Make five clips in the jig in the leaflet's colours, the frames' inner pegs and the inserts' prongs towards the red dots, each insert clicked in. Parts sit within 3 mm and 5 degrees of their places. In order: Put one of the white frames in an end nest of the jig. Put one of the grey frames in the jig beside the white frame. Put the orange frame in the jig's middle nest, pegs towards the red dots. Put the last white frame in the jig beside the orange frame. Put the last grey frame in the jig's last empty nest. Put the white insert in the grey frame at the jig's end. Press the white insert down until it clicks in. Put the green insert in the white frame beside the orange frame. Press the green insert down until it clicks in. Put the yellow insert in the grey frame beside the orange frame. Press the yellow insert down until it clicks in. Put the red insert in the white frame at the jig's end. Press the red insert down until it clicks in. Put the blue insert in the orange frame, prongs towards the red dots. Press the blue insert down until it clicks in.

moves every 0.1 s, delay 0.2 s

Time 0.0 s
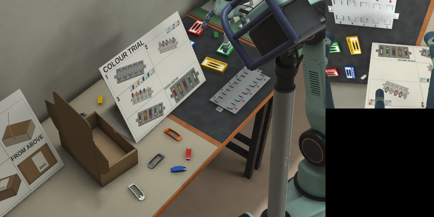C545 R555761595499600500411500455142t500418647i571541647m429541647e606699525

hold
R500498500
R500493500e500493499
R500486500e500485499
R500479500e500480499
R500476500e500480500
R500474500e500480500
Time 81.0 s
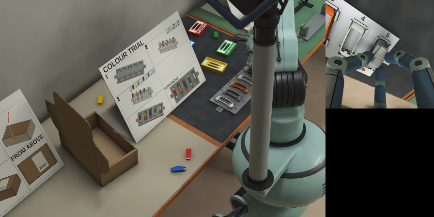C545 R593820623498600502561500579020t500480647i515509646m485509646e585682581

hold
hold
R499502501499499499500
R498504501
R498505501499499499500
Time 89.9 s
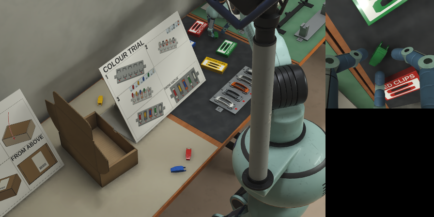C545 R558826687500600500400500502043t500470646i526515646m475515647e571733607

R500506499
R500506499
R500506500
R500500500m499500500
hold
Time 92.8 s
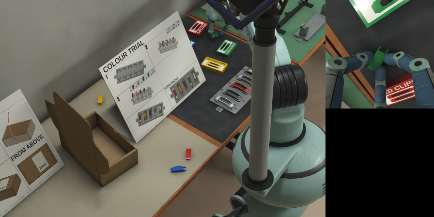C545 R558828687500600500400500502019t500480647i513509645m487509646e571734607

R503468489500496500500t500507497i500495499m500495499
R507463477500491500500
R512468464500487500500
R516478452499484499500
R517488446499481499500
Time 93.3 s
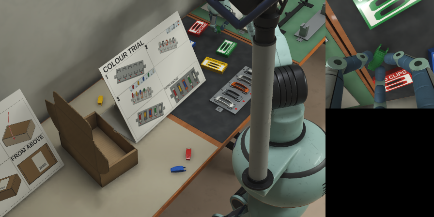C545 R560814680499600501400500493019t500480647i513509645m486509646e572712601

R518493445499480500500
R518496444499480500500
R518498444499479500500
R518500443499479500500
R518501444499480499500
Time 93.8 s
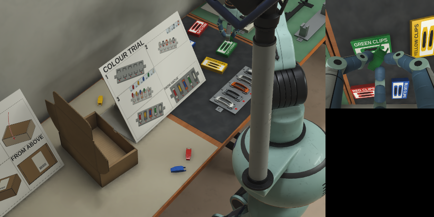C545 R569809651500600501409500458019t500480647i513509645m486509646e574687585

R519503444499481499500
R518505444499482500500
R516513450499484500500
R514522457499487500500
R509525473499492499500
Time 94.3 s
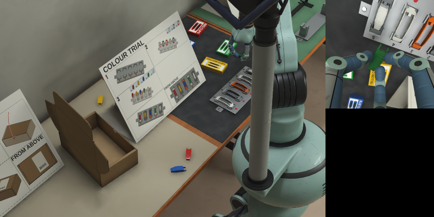C545 R579811621500600501430501429019t500480647i513509645m486509646e578676573

R504522487
R501515495
hold
hold
hold
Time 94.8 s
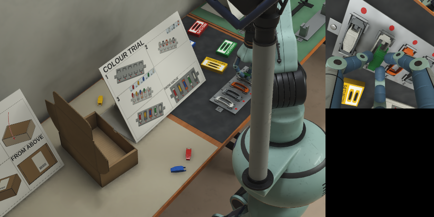C545 R583821610501600500437500422019t500480647i513509645m486509646e578679577

hold
hold
R500502501500501501500
R501504501500503501500
R501505500
R500505500
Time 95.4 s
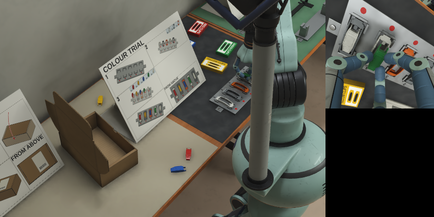C545 R583822611500600500436500423019t500480647i513509645m486509646e578680578

hold
R500501500
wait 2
R500499500
R500497500
hold
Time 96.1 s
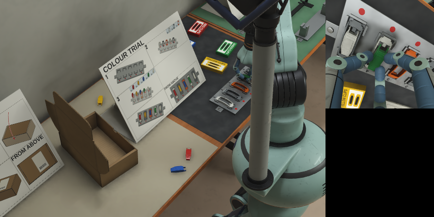C545 R583823611500600500435500424019t500479647i513509645m486509646e578680579

hold
R501502500
R501503500
hold
R500501500
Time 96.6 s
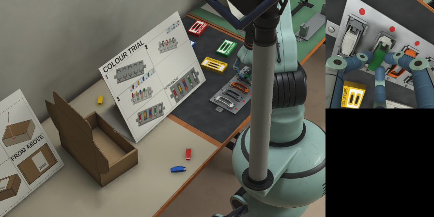C545 R583823611500600500435500424019t500480647i513509645m486509646e579680579

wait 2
Rt500506497i500497500m500496499
Rt500502499i500499500m500499500
Rt500499500i501501500m499501500
Rt500497500i503502500m497502500
Rt500495500i505502500m496502500
Rm496502500
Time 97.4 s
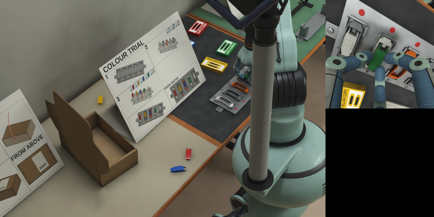C545 R583824611500600500435500424022t500478647i514509645m485510646e579680579

Rt500498500i504502501m496502501
Rt500501500i503501501
R500499500i503501501
R500494500m498500500
R500489500
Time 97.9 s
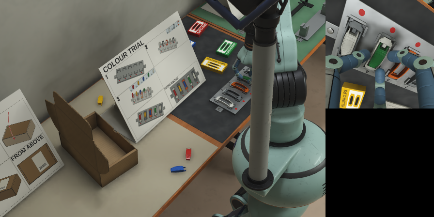C545 R583823611500600500435500424032t500475647i520512646m480512647e579680579

R502488501m499500500
R503489503
R502494502
hold
hold
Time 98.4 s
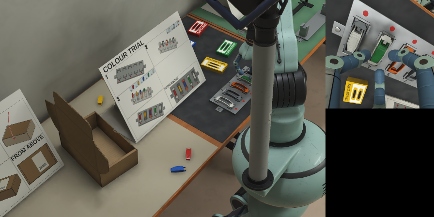C545 R584818611500600500435500424033t500475647i521512646m479512647e579677575

Rt500506499i496498500m504498500
R500501500
R499503500t500505500i496498500m505498500
R499504500t500504500i496498500m505498500
R500504500t500504500i496498500m504497500
R500503500t500505500i496497500m504497500
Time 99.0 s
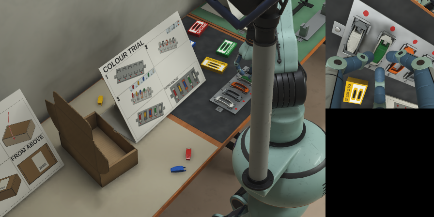C545 R584819611500600500435500424022t500482647i517510646m483510647e579678576

R500503500t500504500i496497500m504497500
R500504500t500504500i496497500m505497500
R500504500t500505500i496498500m505497500
R500503500i495498500m505497500
R500504500t500505500i495498500m505497500
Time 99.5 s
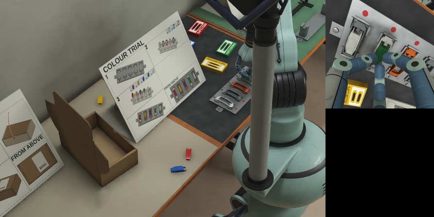C545 R584821611500600500435500424008t500489646i511506647m490506647e579679578

R500505500t500505500i495497500m505497500
R500505500t500505500i495497500
R500506499t500504498i494496497m506496497
R501509499t500512493i485491490m516491490
R501511500t500527481i468482471m533481470
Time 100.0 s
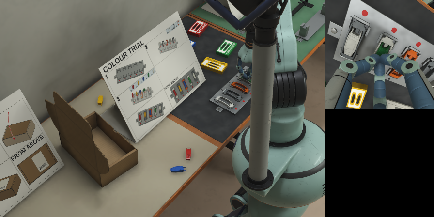C545 R584822611500600500435500424000t500493648i507504648m494504648e579680579

R501513500t500538468i458476449m543475448
R500500501500500500500t500538465i457475445m544475444
R500500500t500537466i458475446m543475445
hold
R500500499t500537467
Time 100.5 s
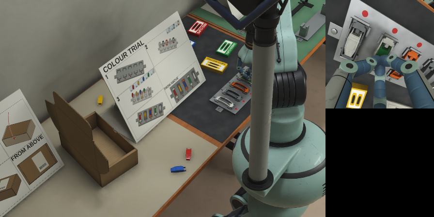C545 R584823612500600501435500424000t500495645i505503646m496503646e579680579

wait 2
R500499500
R500494499t500535469i460476450m541476449
R500490499t500530475i464478460m538478459
R501492500t500525481i469481469m533482468
Rt500519486i475484477m527485477
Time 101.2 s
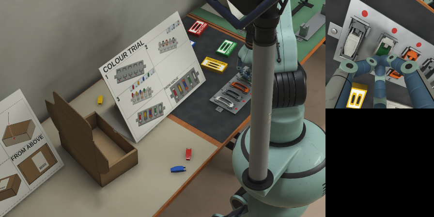C545 R584821611500600501435500424000t500495645i505503646m495503646e579679577

R500500500499500500500t500513491i482488485m520490485
Rt500507495i490492492m512494492
Rt500501499i498497498m504499498
R500498500t500500498i500498498m502500498
R500486499500501500500t500495500i505501500m496503500
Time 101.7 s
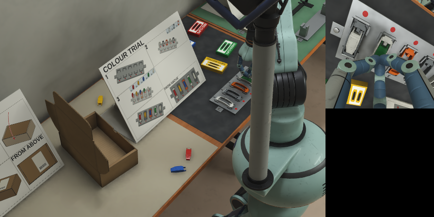C545 R584820611500600500435500424000t500493646i506503646m495503646e579678577

R499471497500503500500t500483501i515507501m485509501
R497456492500508500500t500477501i521512501m478513501
R493446488500514499500
R484444487500520499500i510507500
R475445488499526500500t500498500i503503500m496502500
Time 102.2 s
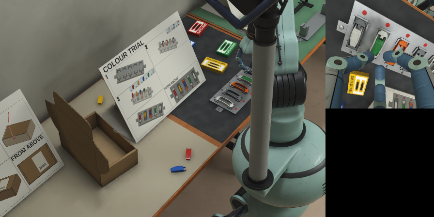C545 R583805609500600500429500430035t500473647i523510647m479513647e579667561

R466452492499531500500
R459457497499534500500t500501500i499500500m501500500
R454464501499536500500i499500500m501499500
R451468505500537501500t500501500
R449471508500538501500t500501500i499500500
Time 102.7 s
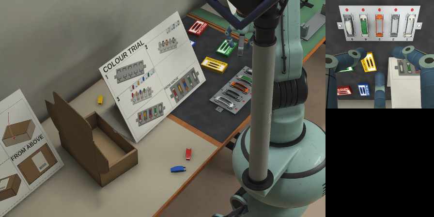C545 R566779604501600500403501476047t500468646i528515647m473516647e576659539

R448474509499537501500i499500500
R446477511500536501500
R444479512500533501500t500501500i499500500m501499500
R442480512500529501500
R440482512500525501500
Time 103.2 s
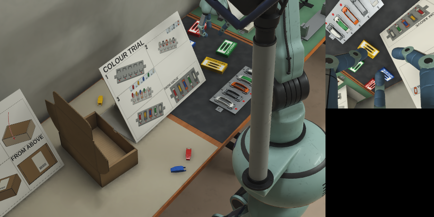C545 R538764609501600500410500544045t500469646i527515647m473515647e571661541

R438485512500518501500
R438489511500511501500
R436492510500506501500
R436496508
R435502506
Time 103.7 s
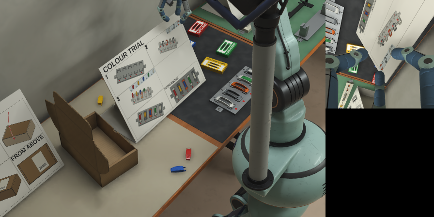C545 R506755614501600500431501572044t500470646i526515647m474515647e556669552

R437508504500498501500
R439517499500496501500
R441526494500493501500
R449535488501489501500
R456542483501486501500
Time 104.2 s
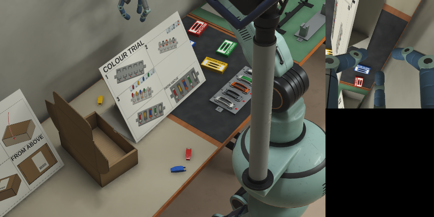C545 R471759616501600499428501570044t500470646i526515647m474515647e535688561

R464547479500483501500
R469552476500481501500
R476553475500479500500
R481554473500476500500
R484555473500474501500
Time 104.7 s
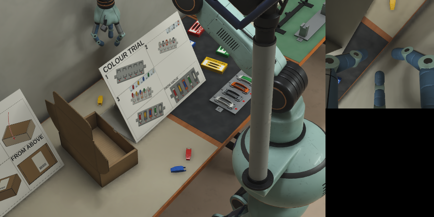C545 R450783605501600500411501546044t500470646i526515647m474515647e520703560

R487554472500474501500
R490555472500479501500
R493551474500485500500
R496540479500492500500
R498527486500497501500
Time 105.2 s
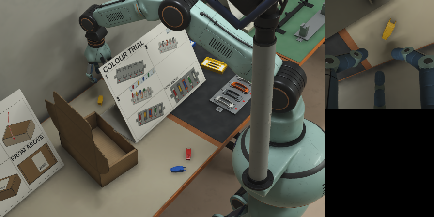C545 R443813590501600500400501504044t500470646i526515647m474515647e512714556

R500514493
hold
hold
hold
R500500500
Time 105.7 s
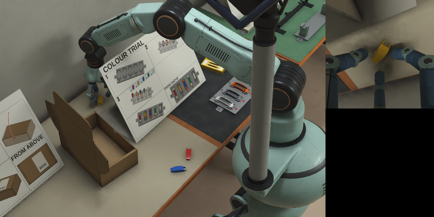C545 R442823585500600500400500499044t500470646i526515647m474515647e510716555

R499502499
R498504499
R498505499
R498505499
R498505499
R498505499
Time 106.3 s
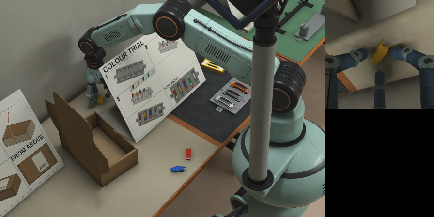C545 R442825585500600500400500499044t500470646i526515647m474515647e509718555

R499505499
R500506499
R500506500
R500505500
R500505500
